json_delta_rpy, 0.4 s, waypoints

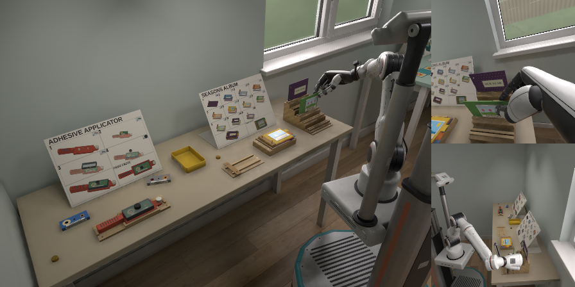R 672 -100 166, -5 75 -66, 99 14 8, 2, tips 22 49 177, 22 83 178, 9 62 106, -14 57 94, -30 56 85. Base. Camera -716 944 924, 80 -25 -54, -32 -95 -4

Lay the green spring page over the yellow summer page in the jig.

{"arm": {"position": {"x": 0.4, "y": -0.3, "z": -0.6}, "grip": 0.00, "thumb": {"thumb_x": -0.2, "thumb_y": 6.0, "thumb_z": 0.0}, "index": {"index_x": 1.0, "index_y": -8.7, "index_z": 0.2}, "middle": {"middle_x": -0.2, "middle_y": -0.1, "middle_z": 0.1}, "ring": {"ring_x": -0.1, "ring_y": 0.2, "ring_z": 0.0}, "little": {"little_x": 0.4, "little_y": 0.0, "little_z": 0.0}}, "base": {"forward": 0.1, "left": -0.2, "turn_left": 0.0}}
